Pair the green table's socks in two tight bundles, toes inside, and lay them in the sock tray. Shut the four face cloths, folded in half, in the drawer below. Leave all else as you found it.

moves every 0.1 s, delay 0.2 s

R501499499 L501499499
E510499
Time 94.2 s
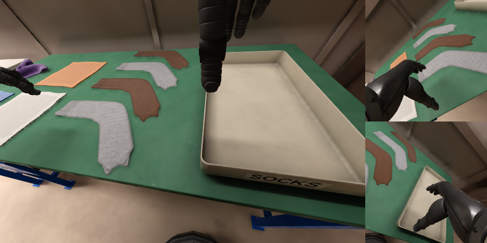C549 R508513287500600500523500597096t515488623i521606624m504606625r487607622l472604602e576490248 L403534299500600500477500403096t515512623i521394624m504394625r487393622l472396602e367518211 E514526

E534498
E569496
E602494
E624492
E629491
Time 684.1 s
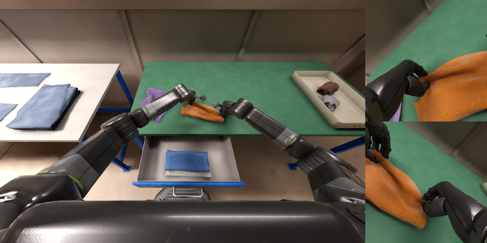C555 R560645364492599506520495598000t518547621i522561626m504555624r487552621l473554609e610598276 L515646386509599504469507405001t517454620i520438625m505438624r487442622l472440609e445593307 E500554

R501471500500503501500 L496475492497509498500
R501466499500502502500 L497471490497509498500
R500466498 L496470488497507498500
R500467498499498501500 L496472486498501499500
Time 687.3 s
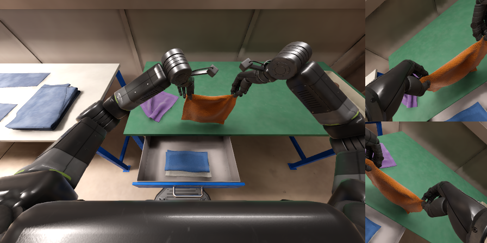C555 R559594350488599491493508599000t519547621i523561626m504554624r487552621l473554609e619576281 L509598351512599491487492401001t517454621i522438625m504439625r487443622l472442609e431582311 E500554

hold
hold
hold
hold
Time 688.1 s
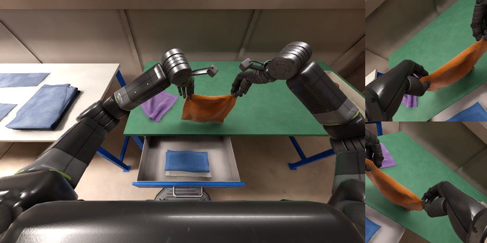C555 R559594350488599491493508599000t518547621i523561626m504554624r487552621l473554609e619576281 L509598352512599491487492401001t517454621i522438625m504439625r487443622l472442609e431582311 E500554

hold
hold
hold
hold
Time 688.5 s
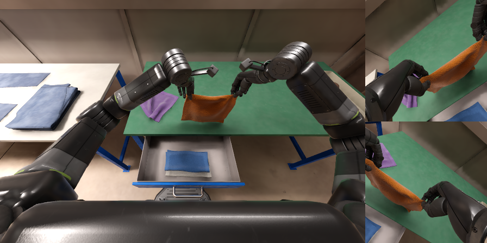C555 R559594350488599491493508599000t518547621i523561626m504554624r487552621l473554609e619576281 L509598352512599491487492401001t517454621i522438625m504439625r487443622l472442609e431582311 E500554

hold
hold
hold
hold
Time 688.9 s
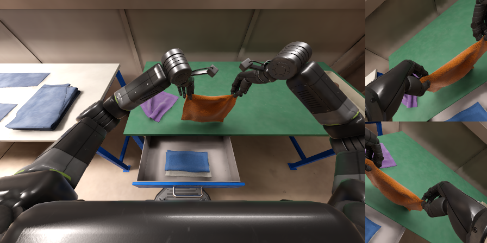C555 R559594350488599491493508599000t518547621i523561626m504554624r487552621l473554609e619576281 L509598352512599491487492401001t517454621i522438625m504439625r487443622l472442609e431582311 E500554

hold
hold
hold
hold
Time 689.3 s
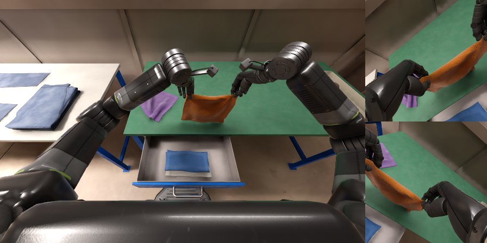C555 R559594350488599491493508599000t518547621i523561626m504554624r487552621l473554609e619576281 L509598352512599491487492401001t517454621i522438625m504439625r487443622l472442609e431582311 E500554

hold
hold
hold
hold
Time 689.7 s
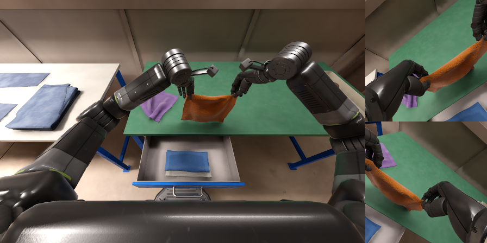C555 R559594350488599491493508599000t518547621i523561626m504554624r487552621l473554609e619576281 L509598352512599491487492401001t517454621i522438625m504439625r487443622l472442609e431582311 E500554

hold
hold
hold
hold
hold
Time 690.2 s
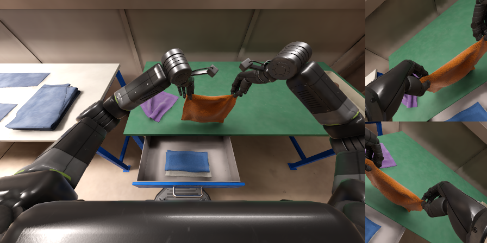C555 R559594350488599491493508599000t518547621i523561626m504554624r487552621l473554609e619576281 L509598352512599491487492401001t517454621i522438625m504439625r487443622l472442609e431582311 E500554

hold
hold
R498496493499499500500 L498499492499500500500
R497493487498499500500 L497498485498500500500
R496491478497499500500 L495497477496500500500e496501499
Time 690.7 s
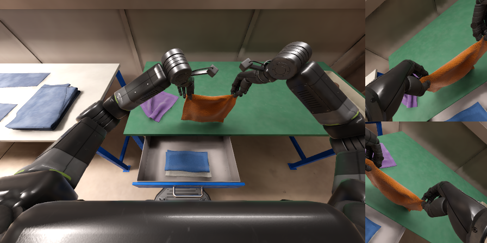C555 R559594350488599491493508599000t518547621i523561626m504554624r487552621l473554609e619576281 L509598351512599491487492401001t517454621i522438625m504439625r487443622l472442609e431582311 E500554

R495492473495499500500 L495497472496499500500e495500499
R494494470494499500500 L495498469495499500500e493496500
R495497471494499500500 L495499469495499500500e492493501
R496501470495499500500 L496501470494500500500e490490502
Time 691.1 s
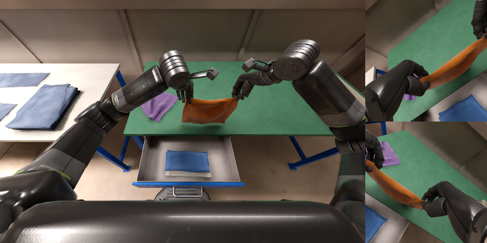C555 R558591342488598486491513599000t518547621i523561626m504554624r487552621l473554609e620575279 L508598343512598486487488402001t517454621i522438625m504439625r487443622l472442609e429583311 E500554

R497506470495499501500 L497506469494500500500e490490502
R497512470495500501500 L498512470494500500500e488490501
R498519473495500500500 L497519473495500500500i498518493e489496499
R498523482496500500500 L497523483496500500500e492505496
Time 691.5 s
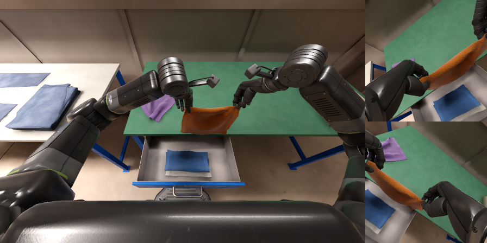C555 R556592331487597480490519598000t518546621i523561626m504554624r487552621l473554609e623574276 L507599331512597480488481403001t517454621i522438625m504439625r487443622l472442609e426580311 E500554

R498526493497500500500 L498527493497500500500e494512493
R499528503498500500500 L499529503r500501500
R499530509 L500531508
R500528512 L500527512
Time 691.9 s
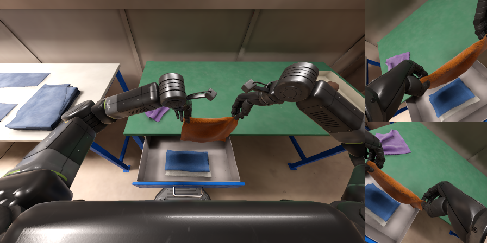C555 R556601325487596475490524597000t518546621i523561626m504554624r487552621l473554609e625576271 L506609326512596475488476404000t516454621i520438625m504439625r487443622l472442609e422581310 E500554

R500522514502499500500 L500521514501499500500i500519493
R500517519503499500500 L500515519503499500500
R500515524503499500500 L500513522503498500500t503477487
R500512528503499500500 L500511525503499500500
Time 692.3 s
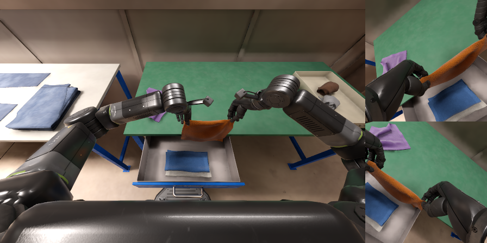C555 R556612330487596476490523597000t518546621i523561626m504554624r487552621l473554609e624580270 L507619331512596475489476403001t517454621i521439625m504439625r487444622l472442609e421586307 E500554

R501511531503499500500 L500510527503498500500
R501511531504498500500 L501509528504499499500
R501512531 L502509528504498499500
R501511529503499499500 L501509526
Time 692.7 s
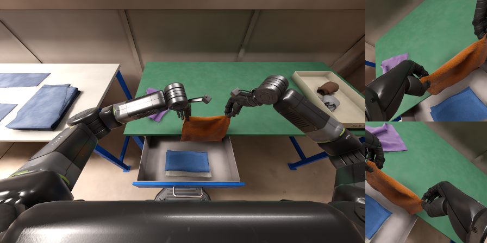C555 R557617341488597478488520597000t518546621i523561626m504554624r487552621l473554609e621583273 L507624341512597479490480402000t517454621i522439625m504439625r487444622l472442609e423587307 E500554

R501511528503499500500 L501509525503498500500e507498504
R500512527504498500500 L500509525
R501513527 L501509525503498500500
R501512527503499500500 L501510524503498500500
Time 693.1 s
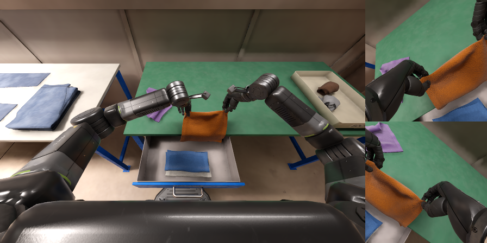C555 R558622352488598481486517598000t518546621i523561626m504554624r487552621l473554609e617586277 L508627351512598483492484402000t517454621i522439625m504439625r487444622l472442609e425586308 E500554

R501512528503499500500 L501510524503498500500
R500512527503498500500 L500510524503498500500
R500512527503498500500e487501514 L501509524
R501512527503498500500 L500509524503498500500
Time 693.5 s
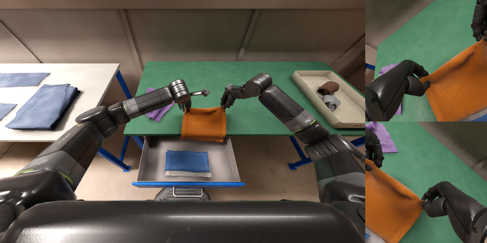C555 R558627363488598484484514598000t518546621i523561626m504554624r487552621l473554609e612588281 L509631361513598486494486401000t517454621i522439625m504439625r487444622l472442609e428586309 E500554

R501512527503499500500 L501509524503498500500
R500512527503499500500 L501509524503498500500
R500512527503499500500 L501509525503499500500
R501512527504499500500 L500508524504499500500
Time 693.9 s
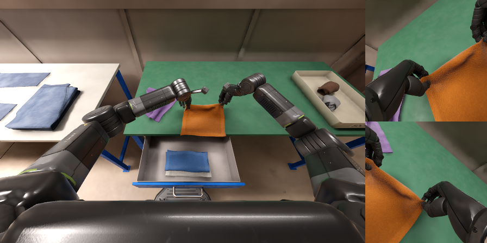C555 R559632374488598487482511598000t518546621i523561626m504554624r487552621l473554609e607589287 L509635370513599489497489401000t517454621i522439625m504439625r487444622l472442609e433586309 E500554

R501512527504498500500 L501508524504498500500
R501513526 L501508524504498500500
R500512526503499500500 L501508524e519494503
R500510522503499500500 L500506520503499500500
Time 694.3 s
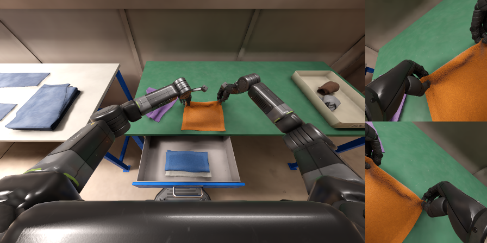C555 R560638385488599491480507598000t518546621i523561626m504554624r487552621l473554609e600590292 L510639380512599493499493400000t517454621i522438625m504439625r487444622l472442609e439586310 E500554

R500507516503499500500 L500504515
R500502508 L500502506502499500500
L499500502
R499499499 Lt502477488
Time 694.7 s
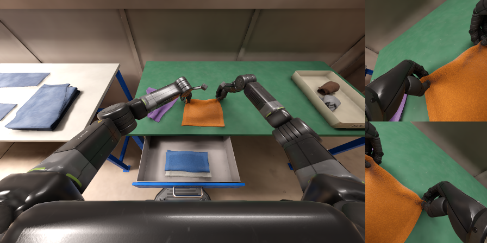C555 R560642393488599493478504597000t518547621i523561626m504554624r487552621l473554609e593590297 L511642387512599496500496400000t517454621i522438625m504439625r487444622l472442609e446585311 E500554

hold
Ll501501500
Lm501510497
R499499499
R499500499 L499501499t502477487m501510496
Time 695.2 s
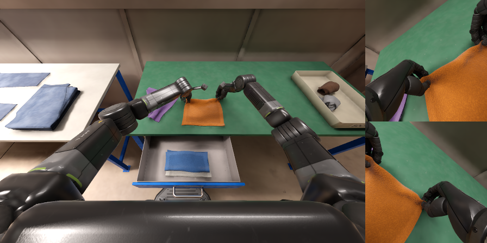C555 R560642393488599494478504598000t518547621i523561626m504554624r487552621l473554609e592590297 L511642388512599497500497400000t517454621i522438625m504439625r487444622l473442609e446585311 E500554

R499502499 L499502499t502476487r500501500
R499504499 L499504499
R499504499 L499504499
hold
hold
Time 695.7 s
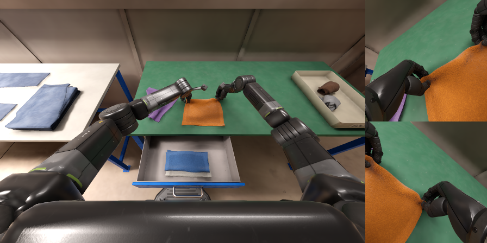C555 R560643393488599494478504598000t518547621i523561626m504554624r487552621l473554609e592590297 L511643388512599497500497400000t517454621i522438625m504439625r487445622l473443609e447585311 E500554

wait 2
L499499499
R499500499
hold
L499500499
hold
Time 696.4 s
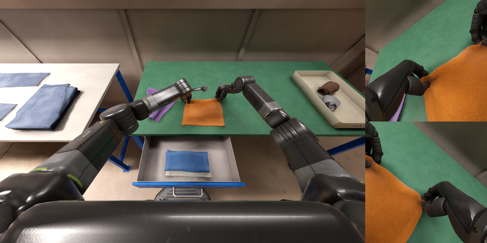C555 R560644393488599494478504598000t518547621i523561626m504554624r487552621l473554609e591590297 L511644388512599497500497400000t517454621i522438625m504439625r487445622l473443609e447585310 E500554

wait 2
Rt501521489i497480492m500493497 L499499500t502479489i498519493
R499499501t499509496i498486496m500497499r500502500l499502500 L499499502t500491496i498513496m500506497r500498500l500498500
R499499502t497493502i499496499m500504501r500507500l500507500 L500499504t498510502i499502499m500499499r500492500l500493500
R499500503t498487503i500499499m500506501r500508500 L500500505t498515503i499499500m500497500r500492500l500493500
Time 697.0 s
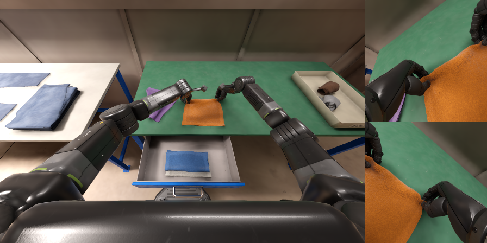C555 R560644394488599494478504598000t518546621i522561626m504554624r487552621l473554609e591591298 L511644388512599497500497400000t517454621i522438626m504440625r487445622l473443609e447585310 E500554

R498500503t497485503i499501499m500508501r500508500l500507500 L500500505t498517503i500498500m500496501r500493500l500493500
R498499503t498486502i500504500m500508501r500506500l500506500 L499499504t498519502i500493500m500493501r500493500l500493500
R498499503t499494501i500505500m501508501r500504500l500505500 L499500504i500496500m500496500r500496500l500496500
R498499502t500497500i500506500m501509500r500504500l500505500 L499500504t499517500i500493500m500493500r500492500l500493500
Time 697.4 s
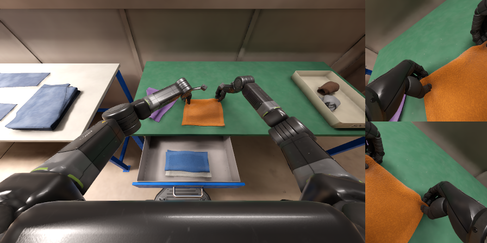C555 R560644395488599494478504598009t515535624i521560625m504559625r487560621l473561609e590590299 L511645390512599497500497400013t516466623i521437626m504437625r487437622l473435609e449585311 E500554

R498500503t501498500i500506500m500508500r500504500l500504500 L499500505t499510500i500497500m500497500r500496500l500496500
R499499503t500497500i500507500m500509501r500505500l500505500 L499500504t500513500i500492500m500493500r500492500l500492500
R499499503t500496500i500507500m500508501r500505500l500504500 L499500505t500507500i500495500r500496500l500495500
R499499503t500495500i500507500m500508501r500505500l499505500 L498500505t500511499i500491500m500491500r500491500l500491500
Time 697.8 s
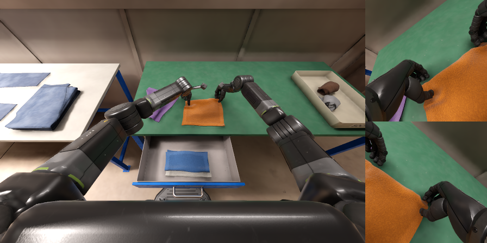C555 R560645396488599494478504598024t515528625i521566625m505568624r487566621l473568609e588589300 L511645392512599496500496400038t514483624i521430625m504430626r487429622l473427609e452584311 E500554

R498500503t500495500i500507500m500507500r500505500l499505500 L499499505t500506500i500495500m500495500r500495500l500495500
R498500503t500495500i500506500m499507500r500504500l500505500 L499499505t500509499i500492500m500491500r500491500l500493500
Li500493500l500494500
Rm499504501l500501500 L499500501i500495500
